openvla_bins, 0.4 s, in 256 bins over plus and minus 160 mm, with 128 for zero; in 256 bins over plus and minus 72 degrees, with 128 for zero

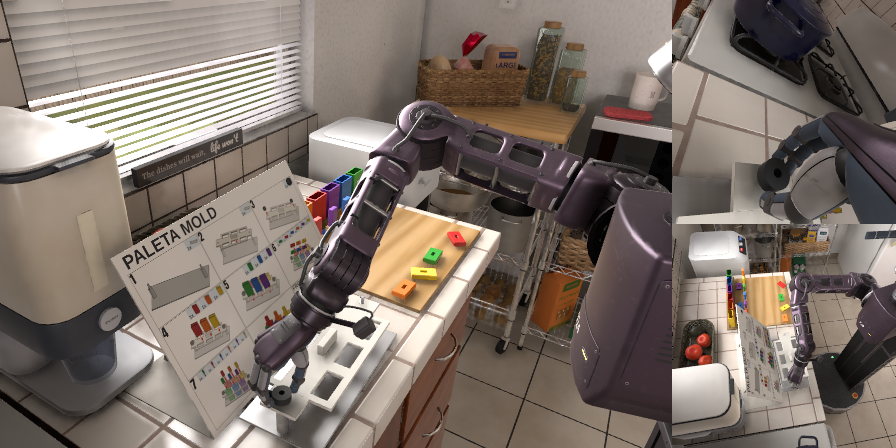R -78 238 731, -4 88 48, -87 20 -44, 25, tips 13 21 104, 21 61 105, 5 56 106, -8 34 55, -18 33 50. Base. Camera 643, 3 -88 -48

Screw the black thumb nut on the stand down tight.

128 128 129 128 145 136 12 129 144 123 127 119 126 128 122 125 128 128 126 129 128 126 128 128 128
